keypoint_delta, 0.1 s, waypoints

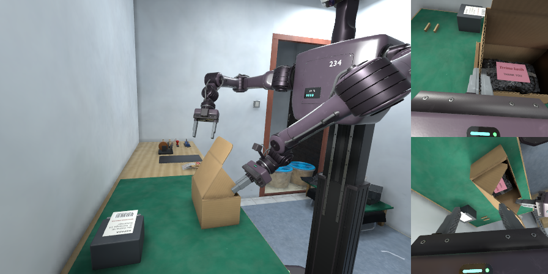R -6 143 821, -13 89 -43, 96 1 -27, 74. L 110 296 610, -81 56 -19, -23 -1 97, 2. Base. Camera 442, 0 18 98, 100 -3 0

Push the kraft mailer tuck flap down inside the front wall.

R486489441525502473531502523 L499498499503504498501504506
